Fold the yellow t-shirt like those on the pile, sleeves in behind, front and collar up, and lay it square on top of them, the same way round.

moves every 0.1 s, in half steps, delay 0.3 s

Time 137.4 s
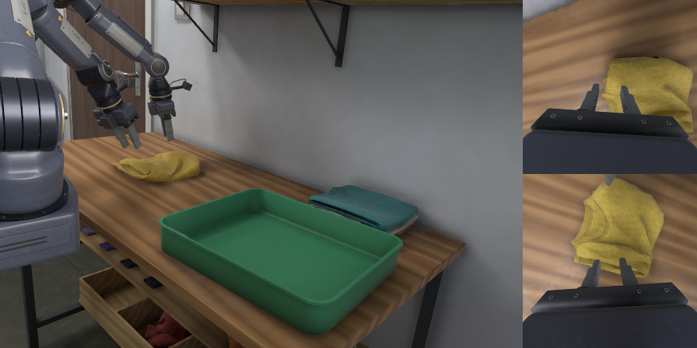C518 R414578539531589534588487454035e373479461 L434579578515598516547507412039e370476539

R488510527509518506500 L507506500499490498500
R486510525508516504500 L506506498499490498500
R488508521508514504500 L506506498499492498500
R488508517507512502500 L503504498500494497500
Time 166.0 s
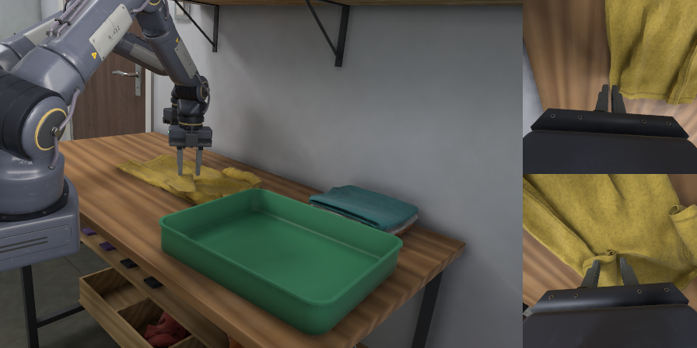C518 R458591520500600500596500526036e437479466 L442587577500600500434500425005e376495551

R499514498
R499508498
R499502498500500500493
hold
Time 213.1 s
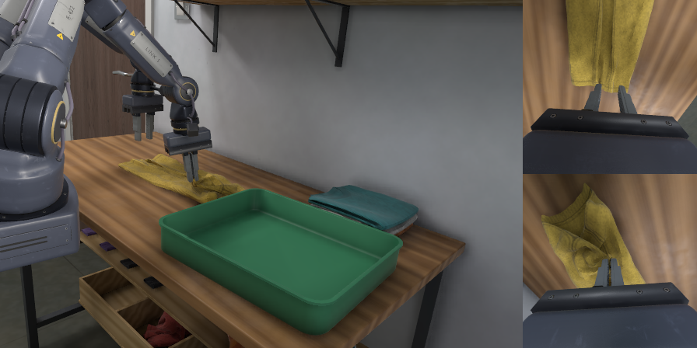C518 R463588506517598506411518459004e405477471 L419575552501600500439500421030e357470537

hold
hold
hold
R508496497500498500500
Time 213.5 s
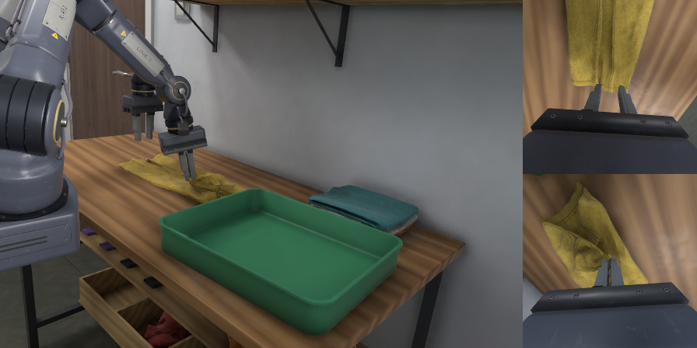C518 R462588507520598506409520463004e402478471 L419575552501600500439500421030e357470537

R518494497
R525494496500496500500
R528494497501494502500
R529494496501494502500
R530494493501492502500
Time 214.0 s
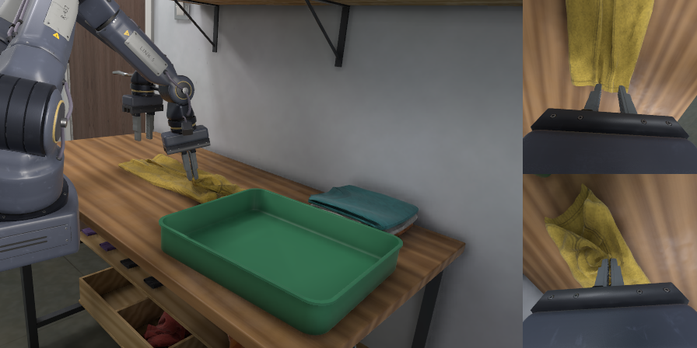C518 R465588507519598506410520461004e405478471 L419575552501600500439500421030e357470537

R530494493501492502500
R527496492501492502500
R522498493501492502500
R518498494501492502500
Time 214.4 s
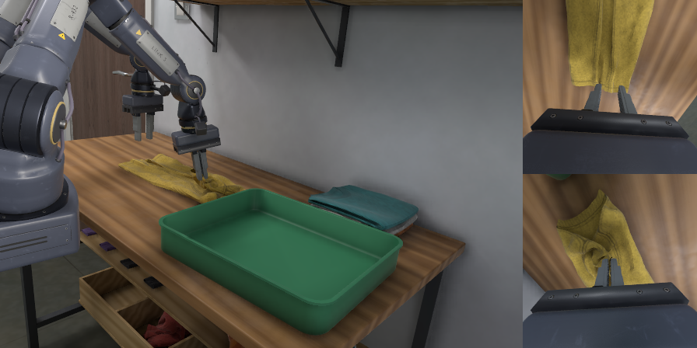C518 R471587506517598508412519456004e412476470 L419575552501600500439500421030e357470537

R515498494505492496500
R512502493507492490500
R507506492511492482500
R505510494514492475500
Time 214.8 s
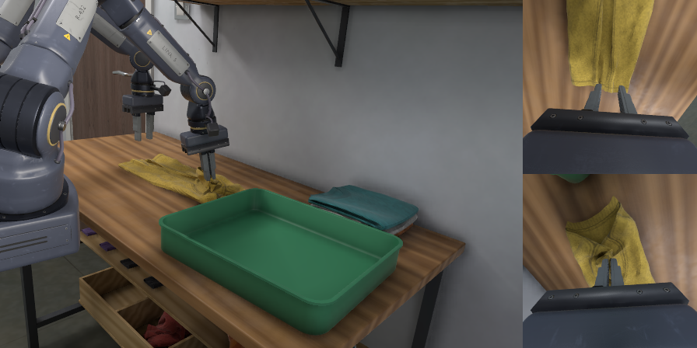C518 R476586505517598511415520451004e417475468 L419575552501600500439500421030e357470537

R504512495514494475500
R502514496515496476500
R499512496515498476500
R496508495514500479500
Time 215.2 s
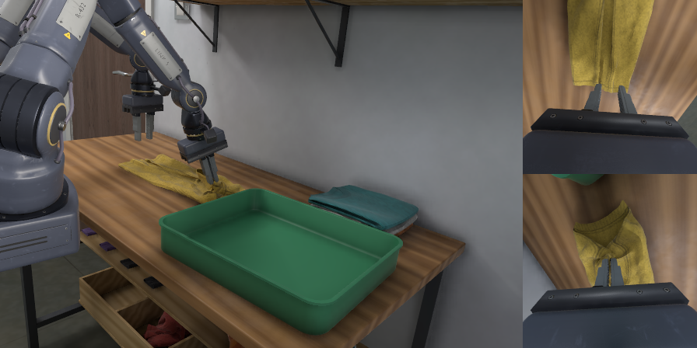C518 R477589504531593520422537449004e417473467 L419575551501600500439500421030e357470537

R494508495513500480500
R492508496512500483500
R492506496509500486500
R492504496507500490500
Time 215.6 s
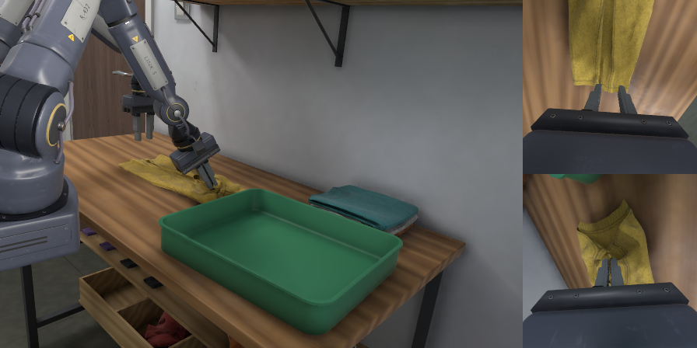C518 R476591504545584529430554453004e420472465 L419575552501600500439500421030e357470537

R495502496505500494500
hold
hold
R500498500
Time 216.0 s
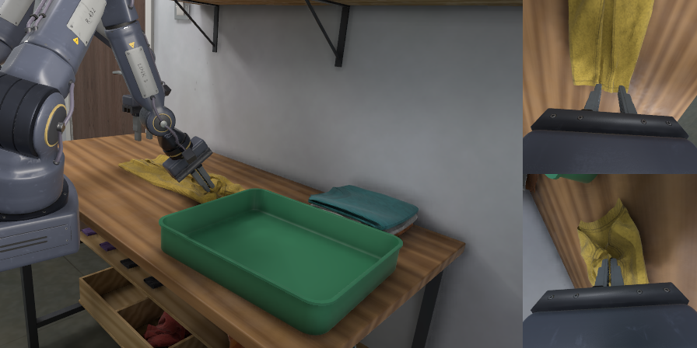C518 R475592503551579534434562456004e422473466 L419575552501600500439500421030e357470537

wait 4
R499500498
R499502498500500500513
hold
hold
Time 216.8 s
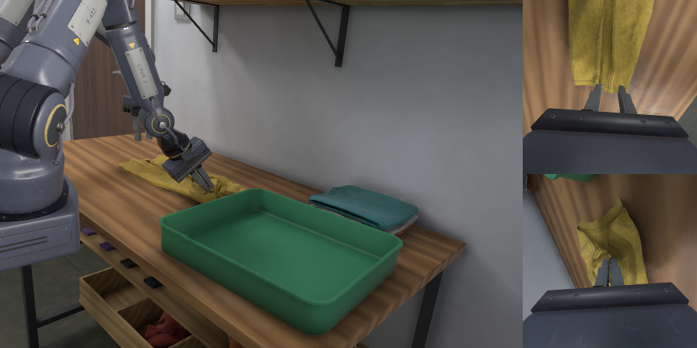C518 R475592503551579534434562456004e422473466 L419575552501600500439500421030e357470537

R500498497
hold
hold
R499498498500500500507
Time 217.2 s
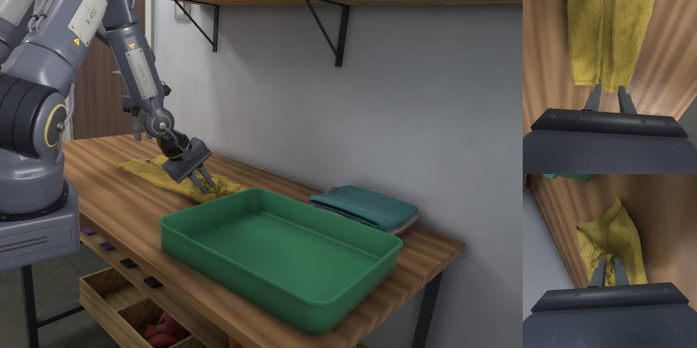C518 R475593503551579534434562456017e422473466 L419575552501600500439500421030e357470537

R498494497
R496492495
R494490495
R492492493
R492496493494500509500
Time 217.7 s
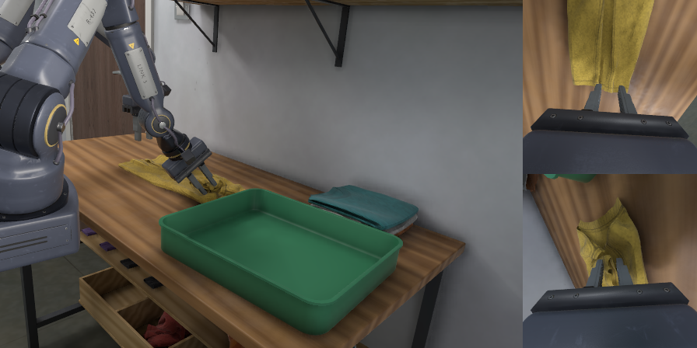C518 R475592503551579534434562456024e421473465 L419575552501600500439500421030e357470537

R492500493489500518500
R490500493485500524500
R486502491482500526500
R484502489482500526500
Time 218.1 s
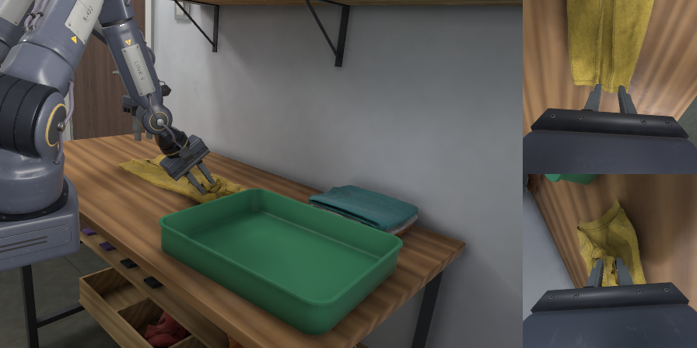C518 R473591502548582532432557455024e419471464 L419575552501600500439500421030e357470537

R484502489482500526500
R484504489482500526500
R486504491482500526500
R486502488483500528500
